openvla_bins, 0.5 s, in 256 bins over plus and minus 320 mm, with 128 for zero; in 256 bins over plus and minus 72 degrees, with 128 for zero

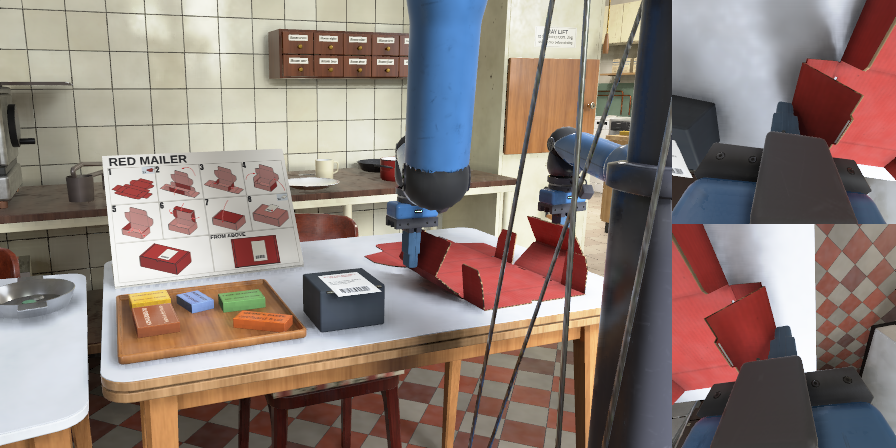R 510 41 1372, 2 97 23, 93 -10 35, 0. L 153 75 1236, -1 98 21, 93 -7 36, 0. Base. Camera 1165, 0 -98 -22

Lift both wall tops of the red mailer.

125 121 125 128 128 128 1 131 120 128 128 128 128 0 128 128 128
